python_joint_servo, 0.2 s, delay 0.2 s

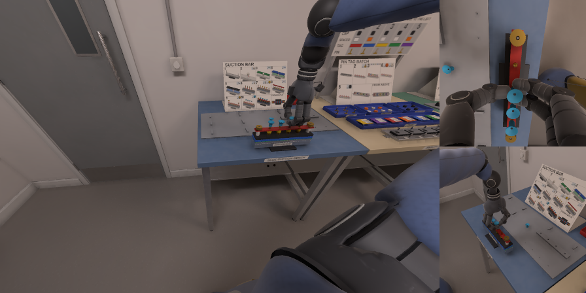R joints 7 128 -4 124 -71 33 -32, 482 -581 107, 0 0 -100, -93 38 0, 0, tips 0 -14 159, 15 8 160, -15 9 160. Torso joints 458. Base. Camera 128 -47 428, 69 -36 -63, -47 -88 0
arm.servo_j([0.129, 2.237, -0.070, 2.165, -1.233, 0.572, -0.560])
arm.gripper.move(0.000)
arm.move_thumb(0.000, -0.014, 0.159)
arm.move_index(0.015, 0.008, 0.160)
arm.move_middle(-0.015, 0.009, 0.160)
torso.move(0.458)
base.move(0.000, 0.000, 0.000)

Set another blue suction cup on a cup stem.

arm.servo_j([0.123, 2.228, -0.073, 2.172, -1.227, 0.558, -0.552])
arm.move_thumb(0.000, -0.014, 0.158)
arm.move_index(0.015, 0.008, 0.159)
arm.move_middle(-0.015, 0.008, 0.160)
